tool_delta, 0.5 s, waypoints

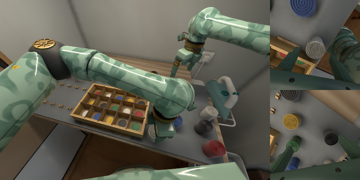R 233 324 395, -1 100 -1, 86 1 50, 110. L 83 386 136, 0 100 0, 0 0 -100, 72. Base. Camera 491, 0 76 65, 100 0 0

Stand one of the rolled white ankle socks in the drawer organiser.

R500500500 L500501532500500500500
